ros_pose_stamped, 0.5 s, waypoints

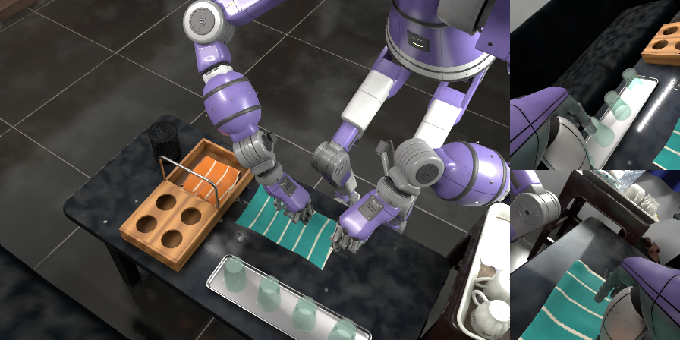R 388 -73 484, 0 0 -100, -11 99 0, 39, tips 15 10 124, 15 84 125, 7 43 74, -10 40 66. L 445 103 624, 0 0 -100, -94 33 0, 35, tips 15 -12 124, 15 -81 125, 7 -44 74, -10 -41 66. Base. Camera 958 252 1485, -49 -38 -79, -61 79 0
right_pose: {position: {x: 0.3879, y: -0.0725, z: 0.4842}, orientation: {x: -0.056, y: 0.998, z: -0.001, w: 0.000}}
right_gripper: {position: 0.0386}
right_thumb: {thumb_x: 0.0153, thumb_y: 0.0098, thumb_z: 0.1244}
right_index: {index_x: 0.0149, index_y: 0.0839, index_z: 0.1253}
right_middle: {middle_x: 0.0067, middle_y: 0.0430, middle_z: 0.0737}
right_ring: {ring_x: -0.0098, ring_y: 0.0398, ring_z: 0.0659}
left_pose: {position: {x: 0.4455, y: 0.1034, z: 0.6241}, orientation: {x: 0.579, y: -0.816, z: 0.001, w: 0.000}}
left_gripper: {position: 0.0350}
left_thumb: {thumb_x: 0.0151, thumb_y: -0.0125, thumb_z: 0.1241}
left_index: {index_x: 0.0154, index_y: -0.0812, index_z: 0.1253}
left_middle: {middle_x: 0.0067, middle_y: -0.0438, middle_z: 0.0740}
left_ring: {ring_x: -0.0098, ring_y: -0.0406, ring_z: 0.0660}
base: {forward: 0.0000, left: 0.0000, turn_left: 0.000}

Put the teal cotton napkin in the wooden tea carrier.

right_pose: {position: {x: 0.3932, y: -0.0768, z: 0.4475}, orientation: {x: -0.064, y: 0.998, z: -0.001, w: 0.000}}
right_gripper: {position: 0.0387}
right_thumb: {thumb_x: 0.0155, thumb_y: 0.0094, thumb_z: 0.1244}
right_index: {index_x: 0.0150, index_y: 0.0842, index_z: 0.1253}
right_middle: {middle_x: 0.0067, middle_y: 0.0433, middle_z: 0.0736}
right_ring: {ring_x: -0.0098, ring_y: 0.0399, ring_z: 0.0653}
left_pose: {position: {x: 0.4455, y: 0.1034, z: 0.6241}, orientation: {x: 0.579, y: -0.816, z: 0.002, w: 0.000}}
left_gripper: {position: 0.0347}
left_thumb: {thumb_x: 0.0152, thumb_y: -0.0125, thumb_z: 0.1242}
left_index: {index_x: 0.0154, index_y: -0.0813, index_z: 0.1253}
left_middle: {middle_x: 0.0066, middle_y: -0.0439, middle_z: 0.0740}
left_ring: {ring_x: -0.0098, ring_y: -0.0406, ring_z: 0.0655}
base: {forward: 0.0000, left: -0.0001, turn_left: 0.000}
